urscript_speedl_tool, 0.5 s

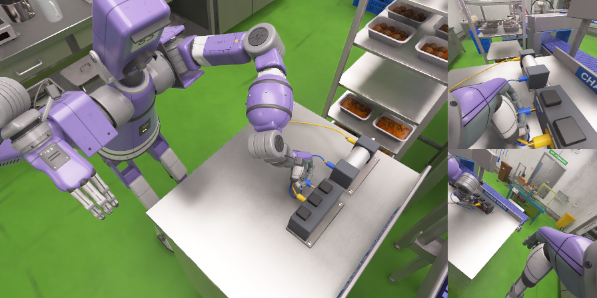R -283 535 292, 0 100 0, 79 0 -62, 96, tips 15 -12 123, 21 106 124, 4 106 125, -13 107 122. L 207 768 424, 26 87 -41, -62 -17 -77, 2, tips 17 -34 107, 18 -57 109, 7 -45 63, -10 -43 55. Base. Camera 1847, -3 81 58, 100 3 0

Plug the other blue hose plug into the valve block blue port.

speedl(in_tool([0.000, 0.000, 0.000, 0.00, 0.00, 0.00]), a=5) # right
rq_move(0) # right
set_thumb([0.000, 0.000, 0.000]) # right
set_index([0.000, 0.000, 0.000]) # right
set_middle([0.000, 0.000, 0.000]) # right
set_ring([0.000, 0.000, 0.000]) # right
speedl(in_tool([0.006, 0.000, 0.003, 0.00, 0.00, 0.00]), a=5) # left
rq_move(255) # left
set_thumb([0.000, 0.000, 0.000]) # left
set_index([0.000, 0.000, 0.000]) # left
set_middle([0.000, 0.000, 0.000]) # left
set_ring([0.000, 0.000, 0.000]) # left
set_base([0.000, 0.000, 0.000])
